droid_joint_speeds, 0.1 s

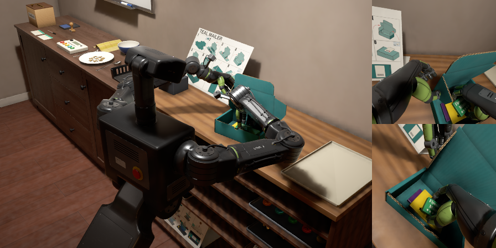R joints 84 24 -75 99 55 -82 57, 535 -22 41, 1 0 -100, 97 26 1, 41, tips 15 18 124, 21 74 125, 4 74 125, -12 74 122, -27 70 109. L joints 80 41 -62 91 78 -55 63, 599 80 137, 0 -70 -71, -100 0 0, 39, tips 12 -21 124, 21 -75 125, 4 -75 125, -13 -75 121, -27 -77 109. Torso joints 312. Base. Camera -675 -811 878, 64 59 -50, 67 -74 -1

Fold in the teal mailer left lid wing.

[0.00, 0.00, 0.00, 0.00, 0.00, 0.00, 0.00, 0.73, 0.000, 0.000, 0.000, 0.000, 0.000, 0.000, 0.000, 0.000, 0.000, 0.000, 0.000, 0.000, 0.000, 0.000, 0.000, 0.04, -0.16, -0.03, -0.13, -0.06, 0.00, 0.04, 0.81, 0.001, -0.100, -0.035, 0.000, 0.053, -0.010, 0.000, 0.031, -0.010, 0.000, 0.000, 0.000, 0.000, 0.000, 0.000, -0.001, 0.000, 0.000, 0.00]
